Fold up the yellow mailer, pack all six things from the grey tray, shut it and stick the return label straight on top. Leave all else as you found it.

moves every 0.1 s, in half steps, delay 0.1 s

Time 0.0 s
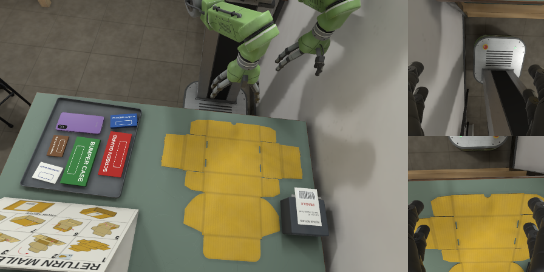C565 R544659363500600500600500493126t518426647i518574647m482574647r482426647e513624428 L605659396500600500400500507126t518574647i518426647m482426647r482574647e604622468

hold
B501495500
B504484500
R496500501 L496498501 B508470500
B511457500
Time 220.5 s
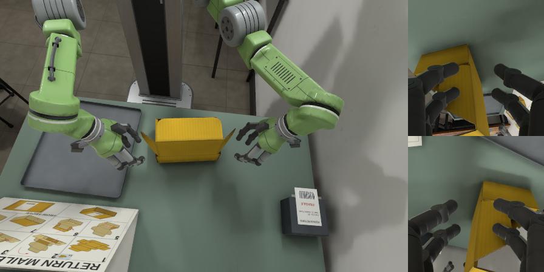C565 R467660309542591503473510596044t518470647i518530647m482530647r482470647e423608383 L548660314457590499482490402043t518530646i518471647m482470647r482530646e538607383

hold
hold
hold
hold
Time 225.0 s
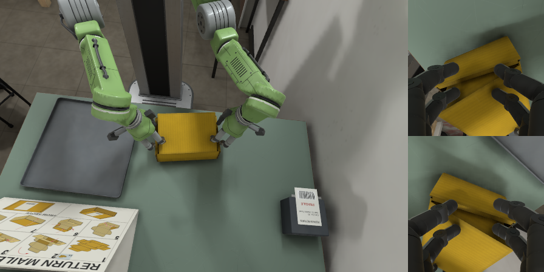C565 R477677331526596515450500586044t518470647i518530647m482530646r482471646e431617393 L534678335472596510463499407043t518530646i518471647m482471646r482530647e522620400

hold
R498498501t500503500i500497500m500498500r500504500 L501498502t500503500i500497500m500497500r500501500
R494486495t500504499i500494499m500495500 L504486495t500509500i500491500m500491500r500507500
R488472486t500515495i500478493m500479494r500520494 L508472487i500491500m500491500r500510500
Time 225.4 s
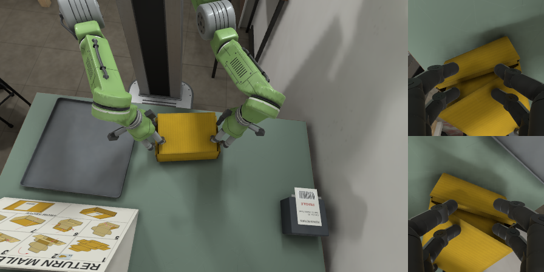C565 R477677331526595515450500586043t518470647i518529647m482529646r482471646e431617393 L534678335472596510463499407044t518530646i518470647m482470646r482529646e523620400

R473462482t500527490i500463484m500464485r500536485 L521464485
R460458484497504499500t500528488i500463481m500463481r500538481 L534466489500498500500
R468446493494518499500t500488505i500517506m500516506r500485506 L533478499501488504500
R489436502489530498500r500480508 L521492510501476509500
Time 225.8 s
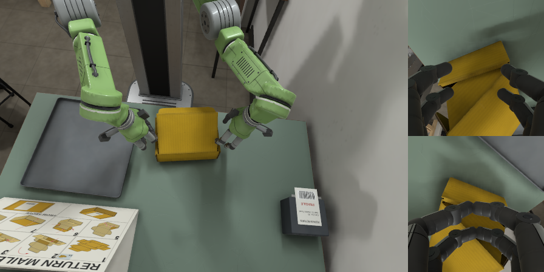C565 R472671327526596514451501587000t518491640i518502637m482505639r482495639e429613391 L539672332472596511463500407061t518538646i518462647m482462646r482538646e525616396

R507430510486538497500i500522508 L511504519502470511500
R518432516484544498500t500495501 L500514522502468511500
R533438521483544500500 L493518522501468512500
R549448522480538499500 L492520520502468513500
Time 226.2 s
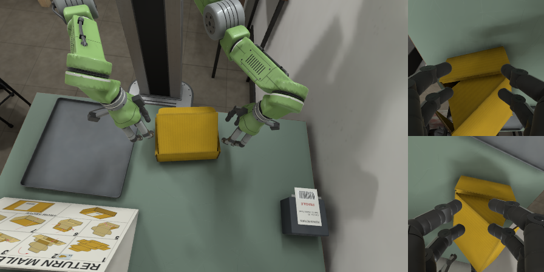C565 R473657328529596497476510596033t518475647i518524646m482524646r482476646e427613400 L542672334464593505483499402061t518539646i518461647m482461646r482539646e528618399

R570472528479524502500 L492518520502470513500
R583498533480510506500 L494514516501474509500e497518524
R579510531482502510500 L495510511502484506500
R560510524486500507500
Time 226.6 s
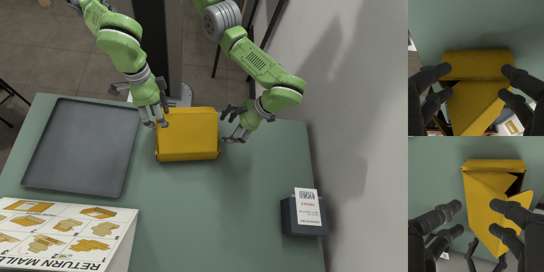C565 R487651333525594477494525597034t518475646i518525647m482525647r482475647e432616409 L540676338456590497505499400061t518539646i518461647m482461646r482539646e527624405

R532504512
R509500506 L497498502
hold
hold
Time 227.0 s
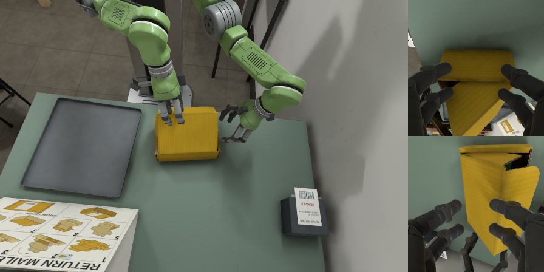C565 R495652335521593471494531595034t518475646i518525647m482525647r482475647e436617411 L540677338454589497507500400061t518539646i518461647m482461646r482539646e527624406

L488508508499498498500
R499502506498500501500 L479520512
R500510524496498501500 L481526511
R500520543493498500500 L491526504
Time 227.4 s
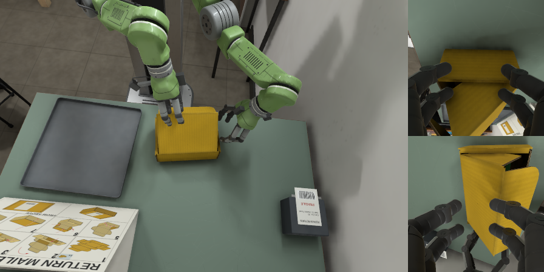C565 R495652336521593471493531595034t518475646i518525647m482525647r482475647e436617411 L538679339455589496508500400061t518539646i518461647m482461646r482539646e526626407

R502524549490500500500 L495524503e500502500
R502528542490500500500 L498522504
R501534519 L498522504m500500501
R501536494 L498522504m500500502
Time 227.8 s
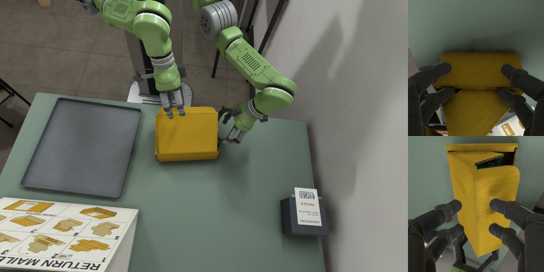C565 R496657345522591465493537593034t518475646i518525647m482525647r482475647e432622420 L537682339454589496508499400061t518539646i518461647m482461645r482539646e526627408

R502534482 Lr500500501
R500534483500500500500
R500530483 Lm500500503r500500502
R500526483
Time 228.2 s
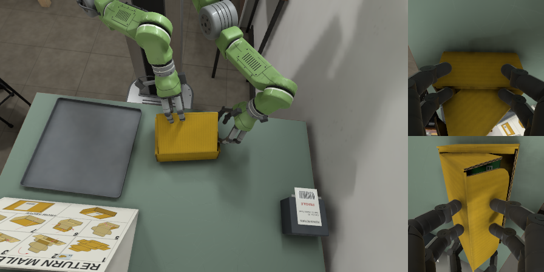C565 R496665343522591465493537592035t518475646i518526646m482525647r482475647e432625420 L537682339454589496508499400061t518539646i518461647m482461645r482538646e526627407

R499516488i500499500
hold
Lr500501501
Ri500498500 Lm500500502
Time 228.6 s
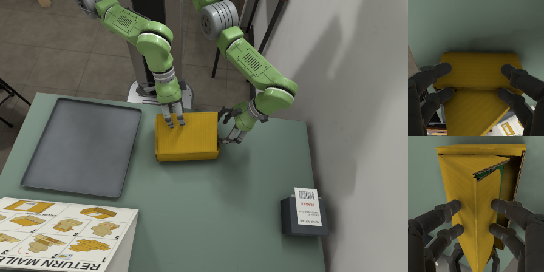C565 R496667341522591465493538592035t518475646i518526646m482525647r482475647e432626419 L537682339454589496508499400061t518539646i518461647m482461646r482538647e526627407

hold
R500504500
R499508503 Lr500502501
R499514506500498500500i500498500
R498518508t501501500
R500518510
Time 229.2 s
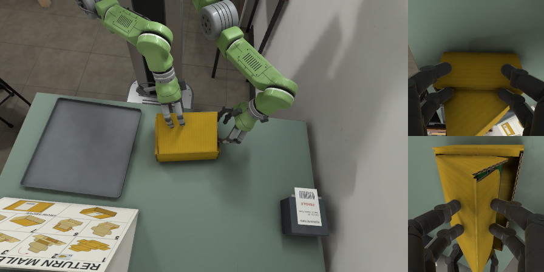C565 R496669342522591464492538592036t518474647i518526647m482525647r482475647e432626420 L537682339454589496508500400061t518539646i518461647m482461646r482538647e526627407

R498516511t500502500i500497500
R498514511
R500514510503500501500t500503500i500496499
R498510511513500501500t500504500i500495499 Lr500503501
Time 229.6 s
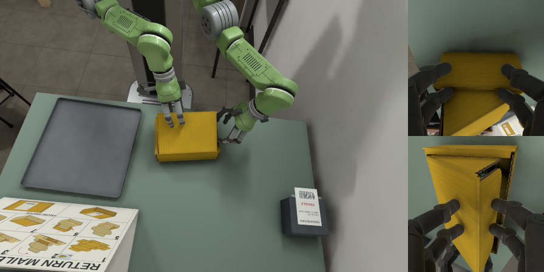C565 R496671344522591464492538592038t518473647i518527647m482525647r482475647e430628422 L537682339454589496508500400061t518539646i518461647m482461646r482538647e526627407

R498508511523500501500
R498504511527500501500t500506499
R498506511530500501500t500507498i500499500
R498506511527500501500i500502500
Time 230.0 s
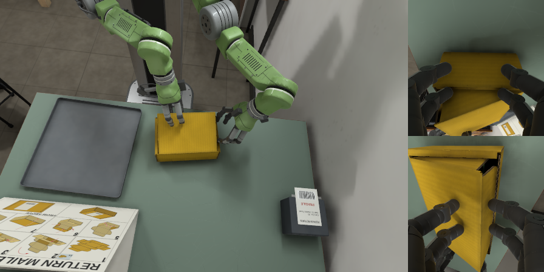C565 R495673347521595479491523597033t519473648i518522646m482525647r482475647e433624417 L537682339454589496508500400061t518539646i518461647m482461647r482538647e526627407

R500510510523500501500t500506498 Lr500504500
R498512508516500502500i500502500 Lm500501502
R499510506510500500500
R498506504
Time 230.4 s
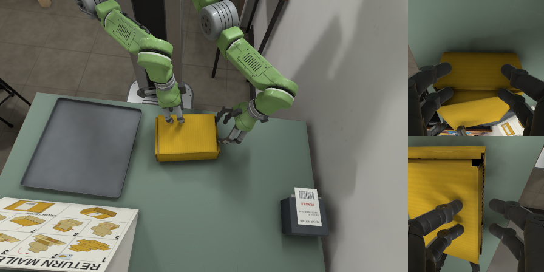C565 R495675350519598492491509599032t518477646i518524647m482525647r482475647e435622413 L537682339454589496508500400061t518539646i518461647m482461646r482539646e526627407

R498504501t500502500
R498502501503500501500 Lr500504501
Rt500501500
R499502498t500501500
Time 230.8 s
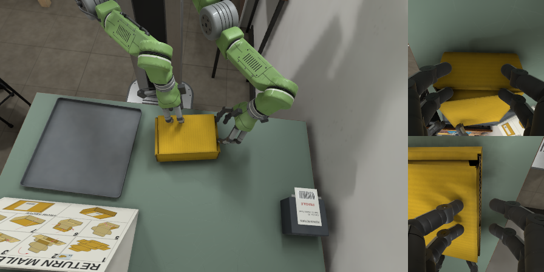C565 R495675350519598494491508599032t518477646i518525647m482525647r482475647e435622413 L537682339454589497508500400061t518539646i518461647m482461647r482539646e526627407

L495520503
R500506500502502499500t500499500 L498508504
R499512503504502499500 L502494506
R498516504504500499500 L518480505r500503501
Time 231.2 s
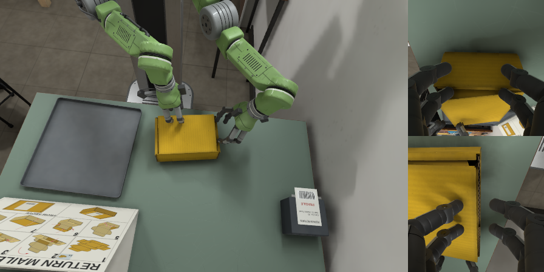C565 R495677351519598496492506599032t518477646i518525647m482525647r482475647e435622413 L537682340454589497508501400061t518539646i518461647m482462648r482541647e526626407

R498516504504500499500 L532464505m500499500r500499500
R497516507t500498501 L541458506m500499499r500497500
R497514507 L539464507m500499498r500497499
R498512504t500498501 L525478505
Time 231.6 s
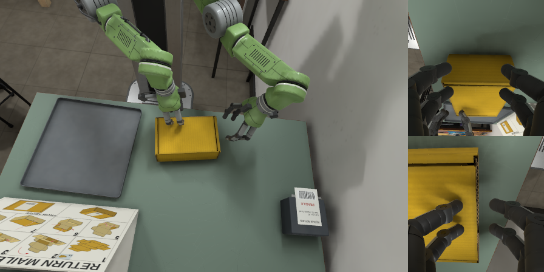C565 R495680351519598498492504600033t518476646i518525647m482525647r482475647e435622413 L545676340455589496508500400061t518539646i518461647m482461648r482540647e528623407

R499508503 Lm500500499
hold
hold
Rt500498501
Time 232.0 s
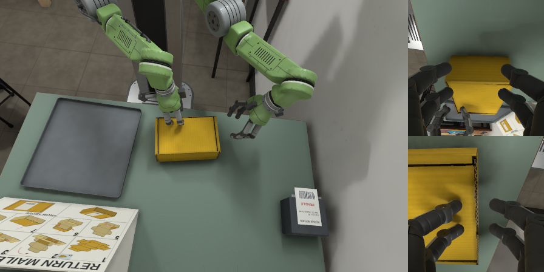C565 R495680351519598497492504600033t518476646i518525647m482525647r482475647e435623413 L547674340455589496508500400061t518539646i518461647m482461646r482539646e530621406

R497502502t500502500i500497500m500497500r500503500 L498496501t500497500i500503500m500503500r500497500
R494484502t500508500i500492500m500492500r500508500 L506476501t500492500i500508500m500508500r500492500
R487464502t500503499i500496499m500496499r500504499 L512454499497500499500t500488500i500512500m500512500r500488500
R472444502t500514495i500480493m500480493r500520493 L500436486488498489500t500488500i500512500m500512500r500488500
R453438503t500525489i500465482m500465482r500535482 L481426469477496480500t500493500
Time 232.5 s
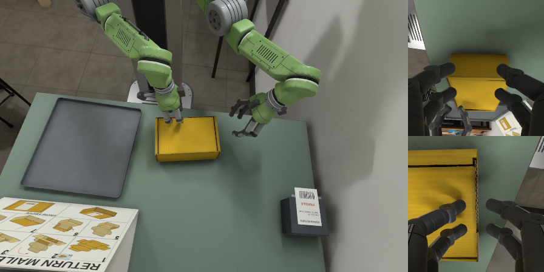C565 R493675351519598498492504600022t518481646i518519646m482519646r482481646e433621414 L549668339456590494508498400043t518529646i518470647m482470647r482530647e530618406

R438430491t500501502i500500502m500500502r500500502 L462430455468494474500t500492498i500514496m500513497r500487497
R433428476502498496500t500494504i500507505m500505504r500495504 L451440446463492470500t500499500i500502500m500501500r500499500
R441428453503498493500t500495502i500506504 L447448439461492468500t500497499i500504499m500504499r500496499
R451432434504500492500t500498501i500505502m500504502r500496502 L447450437459492468500t500486495i500519493m500519493r500481493
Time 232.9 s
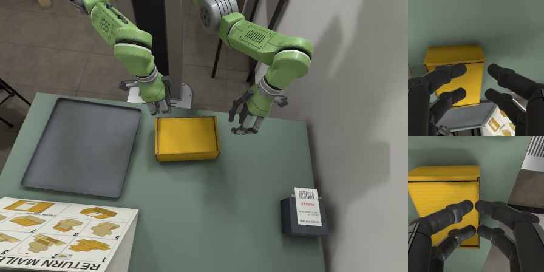C565 R481661347522598498491504600007t518487646i518510645m482510645r482490645e428615412 L541654328476593471510472404026t518522646i518480646m482479646r482521646e521624410

R457434426503500491500 L448450438459492468500t500500501i500499501m500500501r500500501
R458436424502500492500 L449450440459492468500t500497500i500506499m500506499r500494499
R458436427502500492500 L448450441459492468500t500507503i500489504m500490504r500510504
R458436427502500489500 L447450444460492469500
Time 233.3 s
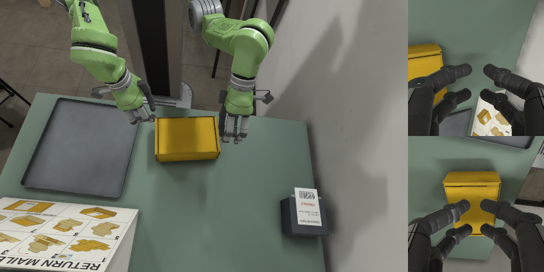C565 R474649333527596500491502600012t518486646i518513646m482513646r482487646e427608402 L533644315498585447506447415015t518517645i518486645m482486644r482514644e515629413

R457434426502500489500 L451454449464494472500
R457438430500500490500 L461464457470494477500
R464446437499500491500 L476480475481496486500
R472458451500500493500
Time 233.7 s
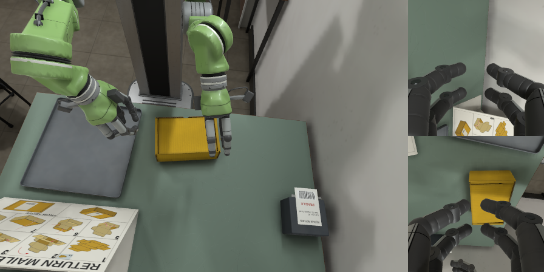C565 R465635317534594503491500600012t518486646i518514646m482514646r482487646e424596388 L524635303517567428496428431025t518521646i518479647m482480647r482521647e509632414

R484474477
R495490496
L501498504
hold
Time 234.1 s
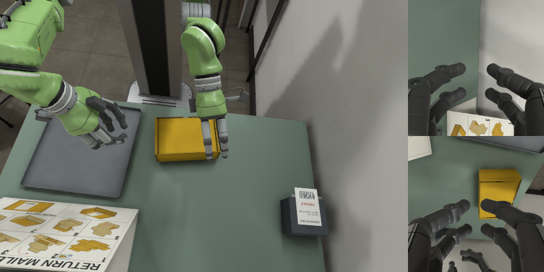C565 R462630310537593504491500600012t518486646i518514646m482514646r482487646e423590382 L523634302519565426495425434026t518521646i518479647m482479647r482521647e508633414

hold
hold
hold
R499500503
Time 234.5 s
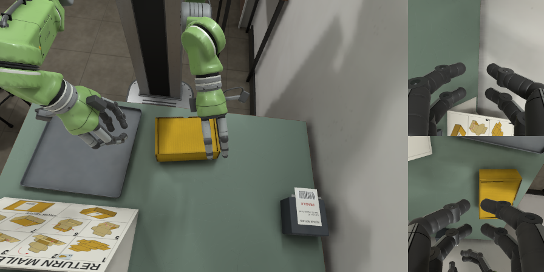C565 R462630310537593503491500600012t518486646i518514646m482514646r482487646e423590382 L523634302519565426495425434026t518521646i518479647m482479647r482521647e508633414

hold
hold
R499498503
L498500501
B500502500
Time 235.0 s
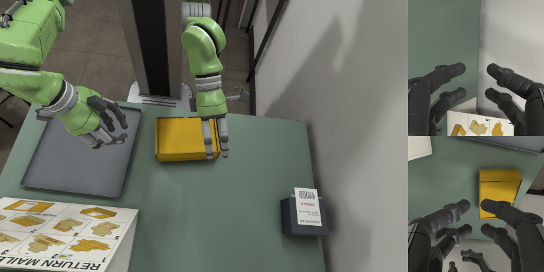C565 R462630310537593503491500600012t518486646i518514646m482514646r482487646e423590382 L523634302519565426495425434026t518521646i518479647m482479647r482521647e508633414

B500508500
B501518500
B502528499
B502537499
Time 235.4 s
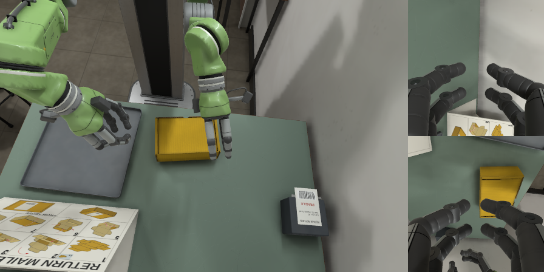C565 R467630309538592503491500600012t518486646i518514646m482514646r482487646e429590381 L528633301519564426495425434026t518521646i518479647m482479647r482521647e515633413

B502544499
B503550500
B503555499
B503558499
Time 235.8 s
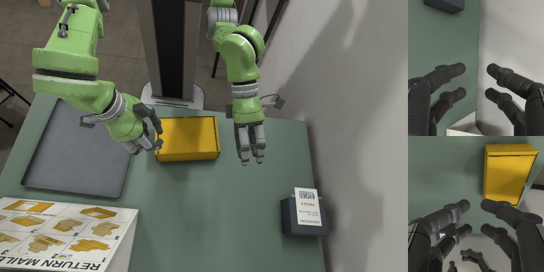C565 R489630306537593503491500600012t518486646i518514646m482514646r482487646e450590378 L550634298519565426495425434026t518521646i518479647m482479647r482521647e536633411

B503559499
B503559499
B503559499
B503556499
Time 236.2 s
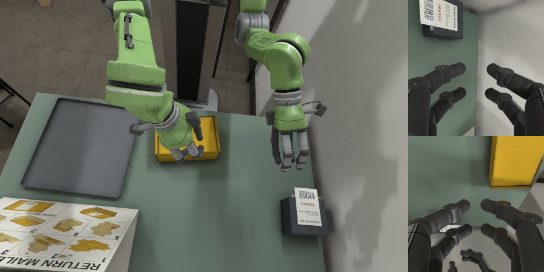C565 R510630304537593503492500600012t518486646i518514646m482514646r482487646e468590376 L571634295519565426495425434026t518521646i518479647m482479647r482521647e554633408

B503552500
B502545500
B502538499
B501530499
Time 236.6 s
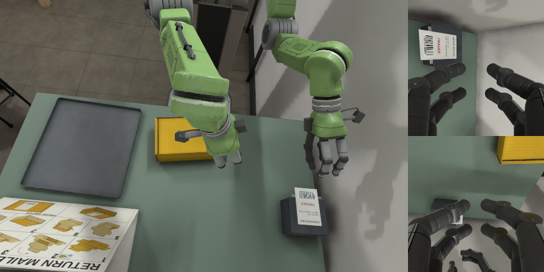C565 R534630300537593503492500600012t518486646i518514646m482514646r482487646e494590373 L595634292518565426495426433026t518521646i518479647m482479647r482521647e580633405

B501521500
B501511500
hold
hold
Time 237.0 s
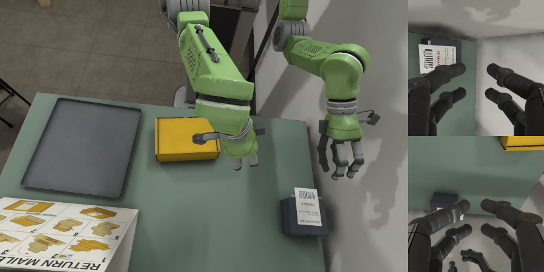C565 R539630300537593503492500600012t518486646i518514646m482514646r482487646e500590372 L600634291518565426495425434026t518521646i518479647m482479647r482521647e586633404

hold
hold
hold
hold
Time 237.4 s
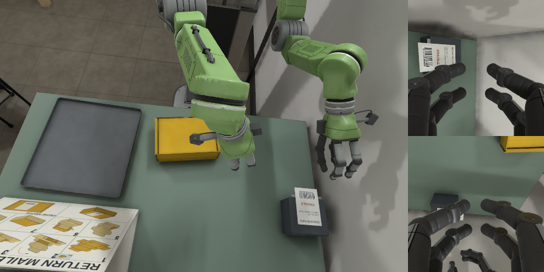C565 R538630300537593503492500600012t518486646i518514646m482514646r482487646e500590372 L599634291519565426495425434026t518521646i518479647m482479647r482521647e586633404

hold
hold
hold
hold
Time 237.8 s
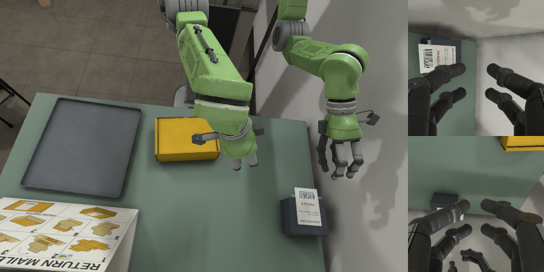C565 R539630300537593503492500600012t518486646i518514646m482514646r482487646e500590372 L600634291518565426495425434026t518521646i518479647m482479647r482521647e586633404

R498506504e501506497 L499506503e501506497
R499518503e501520497 L499518503e501520497
R499532503e501534497 L499532503e501534497
R499544503e501542497 L498544501e499542498
